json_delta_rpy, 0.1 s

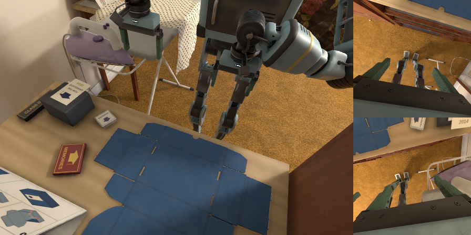R 335 -274 196, 0 0 -100, 0 -100 0, 110. L 297 37 116, 0 0 -100, 0 -100 0, 110. Base. Camera 841 28 565, -60 -20 -78, -36 93 4

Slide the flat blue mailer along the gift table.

{"base": {"forward": 0.5, "left": -8.6, "turn_left": 0.5}}
